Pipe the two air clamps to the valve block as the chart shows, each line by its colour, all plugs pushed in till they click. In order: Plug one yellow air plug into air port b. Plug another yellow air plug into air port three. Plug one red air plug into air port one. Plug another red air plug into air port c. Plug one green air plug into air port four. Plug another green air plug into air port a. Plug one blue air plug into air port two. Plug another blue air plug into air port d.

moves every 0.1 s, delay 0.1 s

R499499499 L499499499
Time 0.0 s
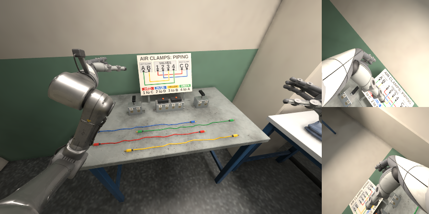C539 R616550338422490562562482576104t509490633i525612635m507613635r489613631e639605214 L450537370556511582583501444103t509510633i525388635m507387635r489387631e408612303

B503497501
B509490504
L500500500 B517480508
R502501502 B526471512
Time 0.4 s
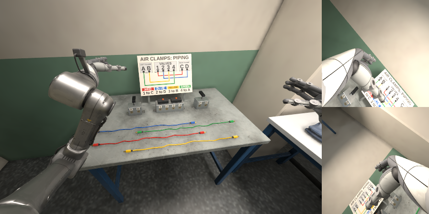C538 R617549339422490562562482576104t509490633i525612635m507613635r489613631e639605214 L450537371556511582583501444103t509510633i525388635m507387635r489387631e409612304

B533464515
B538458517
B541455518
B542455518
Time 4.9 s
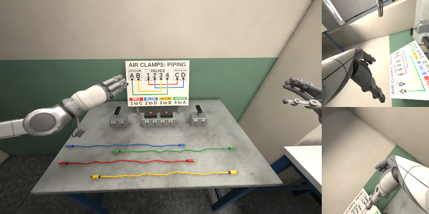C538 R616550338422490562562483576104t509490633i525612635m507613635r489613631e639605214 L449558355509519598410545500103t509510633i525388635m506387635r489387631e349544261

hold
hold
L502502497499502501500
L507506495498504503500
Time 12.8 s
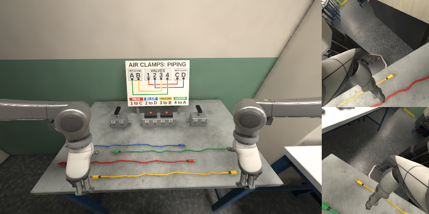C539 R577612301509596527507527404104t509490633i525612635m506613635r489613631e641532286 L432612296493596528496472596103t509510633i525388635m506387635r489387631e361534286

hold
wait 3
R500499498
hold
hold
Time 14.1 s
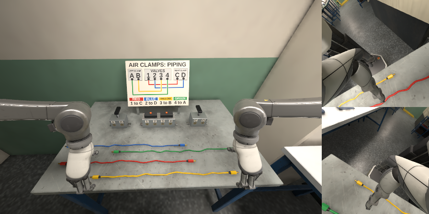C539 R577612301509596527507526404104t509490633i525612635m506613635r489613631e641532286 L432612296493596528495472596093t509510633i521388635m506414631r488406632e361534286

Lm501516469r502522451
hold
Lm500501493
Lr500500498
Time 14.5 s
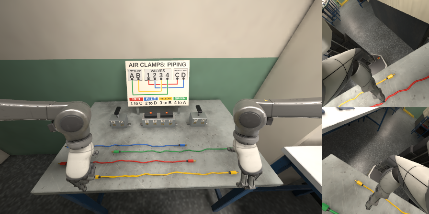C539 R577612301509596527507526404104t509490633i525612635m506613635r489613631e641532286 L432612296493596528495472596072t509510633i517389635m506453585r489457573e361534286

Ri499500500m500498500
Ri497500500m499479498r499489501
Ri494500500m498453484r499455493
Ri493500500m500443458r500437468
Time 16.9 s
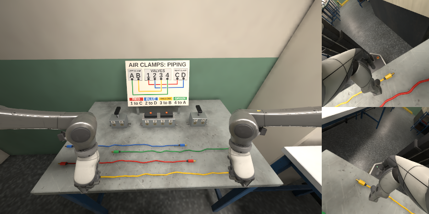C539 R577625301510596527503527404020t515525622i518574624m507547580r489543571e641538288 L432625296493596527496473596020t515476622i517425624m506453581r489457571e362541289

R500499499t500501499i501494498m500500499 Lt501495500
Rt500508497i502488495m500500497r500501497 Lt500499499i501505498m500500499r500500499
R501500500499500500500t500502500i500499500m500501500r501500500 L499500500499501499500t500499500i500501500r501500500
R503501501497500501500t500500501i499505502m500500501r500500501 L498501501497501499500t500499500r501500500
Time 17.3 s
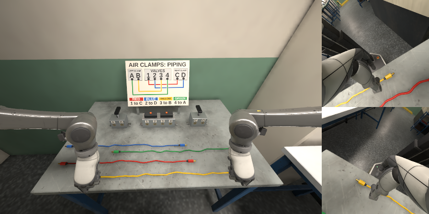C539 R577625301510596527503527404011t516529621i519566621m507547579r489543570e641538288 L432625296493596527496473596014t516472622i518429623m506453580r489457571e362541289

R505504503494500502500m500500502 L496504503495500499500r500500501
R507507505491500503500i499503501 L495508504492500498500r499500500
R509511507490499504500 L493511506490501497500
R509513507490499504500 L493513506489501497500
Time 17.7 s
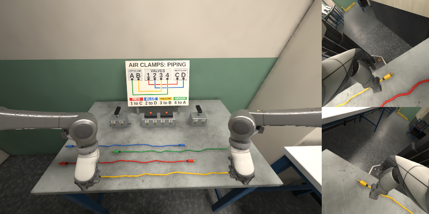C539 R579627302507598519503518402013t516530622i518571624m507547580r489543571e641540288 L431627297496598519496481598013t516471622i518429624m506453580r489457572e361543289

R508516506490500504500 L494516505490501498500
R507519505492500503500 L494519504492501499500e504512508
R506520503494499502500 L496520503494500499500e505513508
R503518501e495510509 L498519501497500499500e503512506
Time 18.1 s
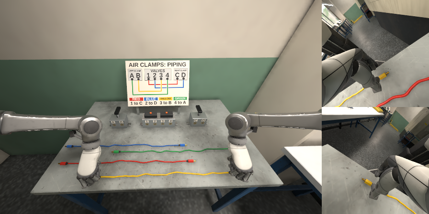C539 R583634305501600504503504400014t516530622i518572624m507547580r489543571e641545289 L428634299500600503497497600013t516471622i518429624m506453580r489457571e363549291

R501515500499500500500 L499516500
R500512499 L499513499
R500510499 L499509499500500500500
R500506499 L500506499
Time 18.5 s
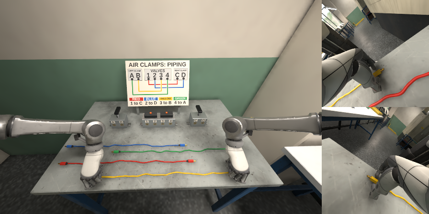C539 R584642305500600500503500400014t516530622i518572624m507547580r489543571e639549292 L428642299501600500497500600013t516471622i518429624m506453580r489457571e364553292

R500504500
L500504500i500499501
Ri500502502
Li499498502
Ri499502502 Lt500498500i500501501
R501504500t501503501i500499502 Lt500490498i501509498m500500498r500500498
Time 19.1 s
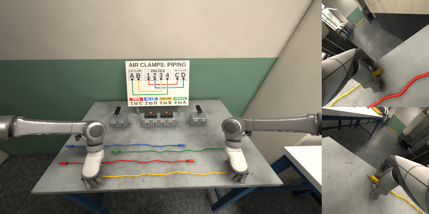C538 R584642305500600500503500400013t516529622i518571622m507547580r489543571e639550293 L428642300501600500497500600013t516471621i518429622m506453580r489457571e364554293

Rt501504500i500497501 Lt501480494i503518493m500500496r500500497
Lt503473489i505525487r500500497
Rt500504500i500497501 Lt502477491i504521489m500500497r500500497
Rt500504501i500497502 Lt502477491i504521489m500500497r500500497
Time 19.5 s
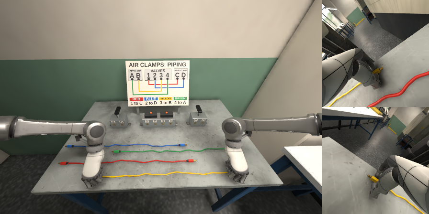C538 R584642305501600500503500400009t517533622i518570622m507547580r489543571e639550293 L428643300501600500497500600000t518462619i519436620m507454576r489457568e364554293

Lt502477491m500500497r500500497
Rt500503501i500497502 Lt502477491i504521489m500500497r500499497
Rt500504500i500496501 Lt502477491m500500497r500499497
Rt501504500 Lt502477491m500500497r500499497
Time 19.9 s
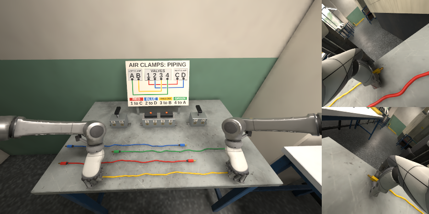C538 R584642305501600500503500400004t517537622i518567623m507547580r489543571e639550293 L428643300501600500497500600000t518461620i519437620m507453572r489456564e364554293

Rt500505499i500496499 Lt502477491m500499497
Rt501515494i502486494m500500497r500500497 Lt502477490r500499498
Rt503524488i505477487 Lt502477490m500499499
R500502500t503526487i505475485m500500496r500500497 L500501499t502477490m500499499r500498499
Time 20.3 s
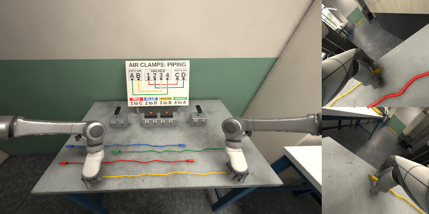C538 R584643305500600500503500400000t518539621i519565622m507547578r489544569e639550293 L428643300501600500497500600001t518461620i519437620m507453568r489455561e364554293

R500498500t503526488i505476486m500500497r500500497 L500497499t502477490
R500492500t502525489i505476487m500500497r500500497 L500492500t502477490
R499486500501499500500t502523490i504478488m500500497r500501497 L500486501501501500500t502478491i504520489
R496480501502498500500t502524488i504478487m500500497r500501497 L501480502502504500500t502478490i505521488
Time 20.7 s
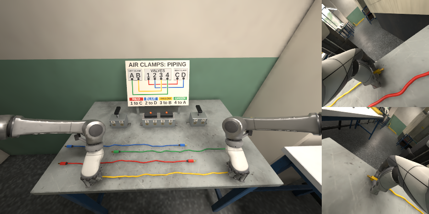C539 R584640305500600500503500400000t518540621i519564622m507547574r489544566e639549291 L428640299501600500497500600000t518461621i519437621m507452568r489453560e364553292

R493475503503496500500t503525487m500500497r500501497 L501475504503506501500t502477490i505522488
R489473505504494500500t503527487i505476486m500500497r500501497 L502474507505508501500t502476489i505522487
R485475507506492499500t503526487m500500497 L503475511506511501500t502475488i505523486
R482478508507490498500t503526487m500501498r500501498 L504477514506514502500t502475488
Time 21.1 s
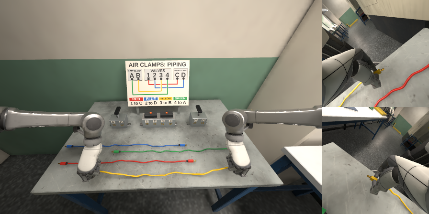C539 R580630308500600506511506401000t518541622i519564622m507547570r489545562e639544292 L428630303500600506508494599000t518461621i519438622m507452568r489453560e364547293

R480481510507489498500t503527486i505476485m500501498r500501499 L505481515507516503500t502475488
R479483511506488498500t503527486m500502499e483490522 L505484516507517503500t502475488
R479486511506488498500t503527486m500501499 L504486517506518504500t502475488
R478488511506488498500t503527486 L504488517506518504500t502475488e518489517
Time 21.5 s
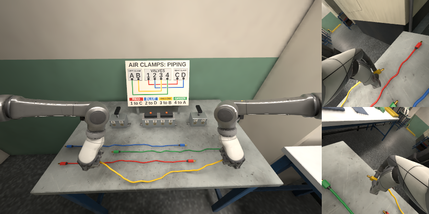C539 R571622313501599516528515405000t518541622i519563622m507549568r489546560e633540299 L430622310499599516532485593000t518461621i519438622m507452568r489453560e368542297

R478491512505488498500t503527486 L505491517505518504500t502475488
R478493512504488499500t503527486 L505493518504518505500t502476487
R477495512504487499500t503527486 L505495518504518505500t502476487
R477496513504487498500t503527486 L505497518503518505500t502475488
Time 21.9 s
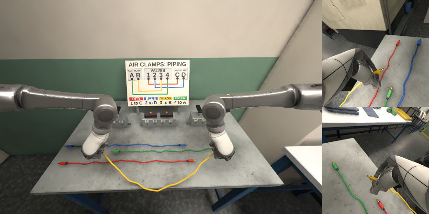C539 R562618319500597523545521413000t518541622i519564622m507549568r489546560e624538308 L432618319498597523558482580000t518461621i519438622m507452568r489453560e375537304

R477497513503487498500t503527486 L505499518501518505500t502475488
R478499513503488498500t503527486 L505501518500518504500t502475488
R478501512503488499500t503527486 L505502518499519504500t502476487
R479502511502488499500t503527486 L505503518498519504500t502476487
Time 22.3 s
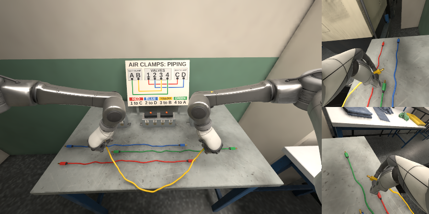C539 R552617325498596527562523425000t518541622i519564622m507549568r489546560e613538317 L434618327499597524579486560000t518461621i519438622m507452568r489453560e382536310

R479502512502488499500t503527486 L505505516496518504500t502476488
R480503512502488498500t503527486 L505507516495518504500t502475488
R480504512503488498500t503527486 L505508517495518503500t502475488
R480503511503488499500t503527486 L505509517495517503500t502475488
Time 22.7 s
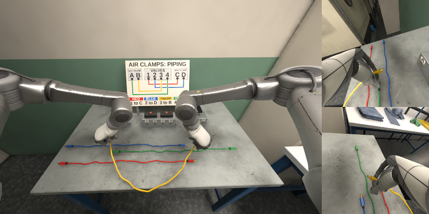C539 R542619331495596529575523438000t518541622i519564622m507549568r489546560e602539324 L436621335499598517593494536000t518461621i519438622m507452568r489453560e388537315

R481503510503489499500t503527486 L504511516495517502500t502476487i505523485
R483502509503490499500t503527486 L504513515495515501500t502476487e513503508
R485502508502492499500t503527486 L503516514495512501500t502476488
R489501506502494499500t503527486 L502515512497508501500t502476488
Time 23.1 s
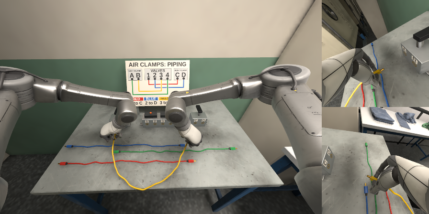C539 R534621336492595531585523452000t518541622i519564622m507549568r489546560e593540328 L438627342500600508599499513000t518461621i519438622m507452568r489453560e393538318

R494500503502496499500t503527486 L501512509499504500500t502475488
R497498501501498500500t503527486 L500507505t502475488
Rt503527486 L500502500t502476488
Rt503527486 Lt502476488
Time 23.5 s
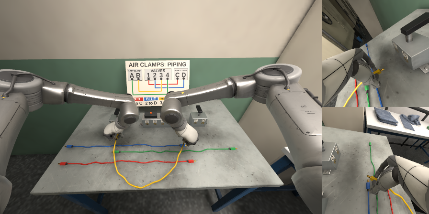C539 R531621337491594532587523457000t518541622i519564622m507549568r489546560e589540330 L438632346500600506600500508000t518461621i519438622m507452568r489453560e396541320

Rt503527486 Lt502476488
Rt503527486 Lt502476488
Rt503527486 Lt502476488
Rt503527486 Lt502476488
Rt504527486 Lt502476488
Rt504527486 Lt502476488
Rt504527486 L501499499t502476488
Rt504527486 L502499499t502476488
Rt504527486 Lt502476488
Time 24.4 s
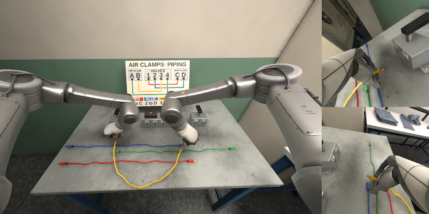C539 R531621337491594533587523457000t518541622i519564622m507549568r489546560e589540330 L438632346500600506600500508000t518461621i519438622m507452568r489453560e396541320

Rt504527486 Lt502476488
Rt504527486 Lt502476488
Rt504527486 L500499499t502476488
Rt504527486 L500500503t502476488
Rt504527486 L500502509499501500500t502476488
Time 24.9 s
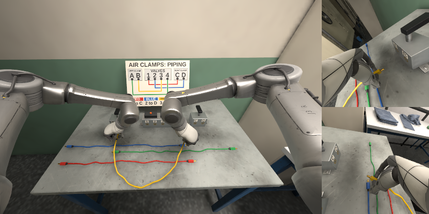C539 R531621337491594533587523457000t518541622i519564622m507549568r489546560e589540330 L439632346500600506600500508000t518461621i519438622m507452568r489453560e396541320

Rt504527486 L501504515t502476488
Rt504527486 L501505519499501500500t502476488
Rt504527486 L500503520500501500500t502476488
Rt504527486 L500501519t502476488
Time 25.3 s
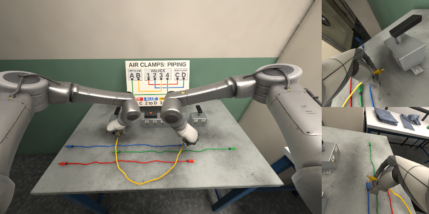C539 R531621337491594533587523457000t518541622i519564622m507549568r489546560e589540330 L439634353500600504600500507000t518461621i519438622m507452568r489453560e398542321

Rt504527486 L500500517t502476488
Rt504527486 L500499515t502476488
Rt504527486 L500499512t502476488
Rt504527486 L500499510t502476488
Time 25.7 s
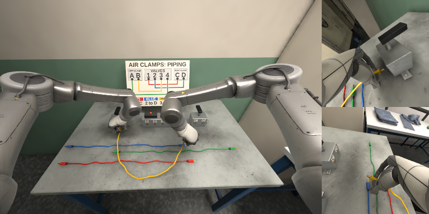C539 R531621337491594533587523457000t518541622i519564622m507549568r489546560e589540330 L438635361500600505600500507000t518461621i519438622m507452568r489453560e401543322

Rt504527486 L500499508t502476488
Rt504527486 L500498507t502476488
Rt504527486 L500498505t502476488
Rt504527486 L501499502t502476488
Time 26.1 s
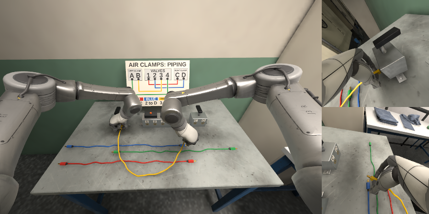C539 R531621337491594533587523457000t518541622i519564622m507549568r489546560e589540330 L438634365500600505600500507000t518461621i519438622m507452568r489453560e402544323

Rt504527486 Lt502476488
Rt504527486 Lt502476488
Rt504527485 L500499501t502476488
Rt504527485 Lt502476488
Rt504527485 Lt502476488
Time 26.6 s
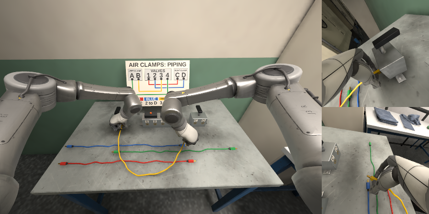C539 R531621337491594533587523457000t518541622i519564622m507549568r489546560e589540330 L438635365500600505600500506000t518461621i519438622m507452568r489453560e402544323

Rt504527486 L501499503t502476488
Rt504527486 L500499506t502476488
Rt504527485 L500499507t502476488
Rt504527485 L500499507t502475488
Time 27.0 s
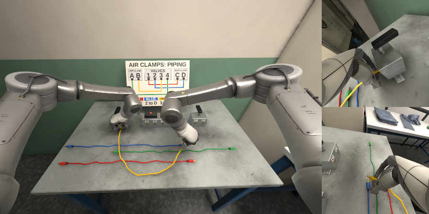C539 R531621337491594533587523457000t518541622i519564622m507549568r489546560e589540330 L438635366500600505600500506000t518461621i519438622m507452568r489453560e403544324

Rt504527485 L500499508t502475488
Rt504527486 L500499508t502476488
Rt504527486 L500499507t502476488
Rt504527485 Lt503475488
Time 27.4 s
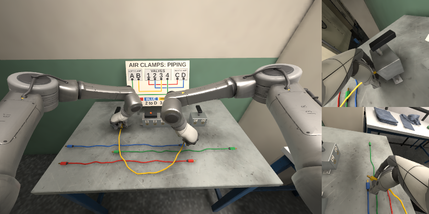C539 R531621338491594533587523457000t518541622i519564622m507549568r489546560e589540330 L438635368500600505600500506000t518461621i519438622m507452568r489453560e403544324

Rt504527485 Lt503475488
R500500500t504527485 Lt503475488
Rt504527486 L500499503t502475488
Rt504527486 L500499501t502475488
Rt504527485 L500499499t503475488
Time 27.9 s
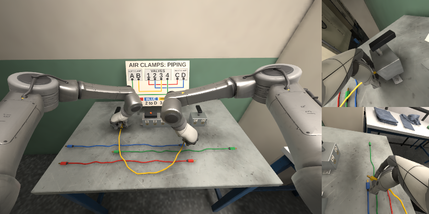C538 R531621338491594533587523457000t518541622i519564622m507549568r489546560e589540331 L438635368500600505600500506000t518461621i519438622m507452568r489453560e403544325

Rt504527485 L500499497t502475488
Rt504527485 Lt502475488
Rt504527486 Lt503475488
Rt504527486 L501499498t503475488
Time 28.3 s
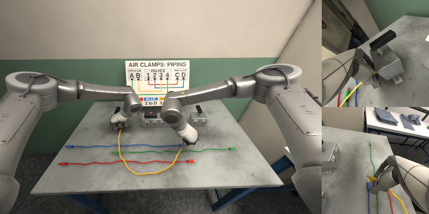C539 R531621337491594532587523457000t518541622i519564622m507549568r489546560e589540330 L438635367500600505600500506000t518461621i519438622m507452568r489453560e403544323

Rt504527486 Lt503475488
Rt504527485 Lt502481492i504518490
Rt504527485 Lt500493498i501507497
Rt504527486 Lt500501500i501500500
Rt504527486 Li500499500
Rt504527486 Lt500501500
Rt504527485 Lt500501500i500500499
Rt504527485 Lt500503500i500498500
Rt504527486 Lt499507500i499493500m500501504r500501503
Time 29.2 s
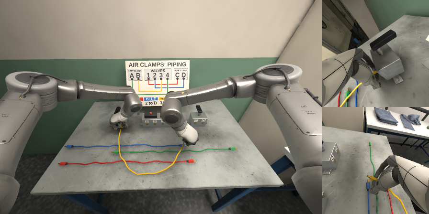C539 R531621337491594533587523457000t518541622i519564622m507549568r489546560e589540330 L438634367500600505600500506003t518463622i519436622m507452568r489453560e403544323

Rt504527486 Lt499507500i498492501m500501506r500503506
Rt504527486 Li499495501m500500506r500503507
Rt504527485 Lm500500507r500502506
Rt504527485 L500498499m500500506r500500505
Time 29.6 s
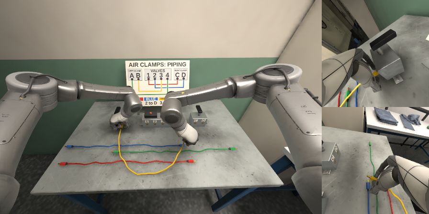C539 R531621337491594533587523457000t518541622i519564622m507549568r489546560e589540330 L438635367500600505600500506013t516470622i518428623m507453573r489456566e403544323

Rt504527486
Rt504527486 L500498499m500500502
Rt504527486 L500497499
R499500499t504527485 L500495499m500500501
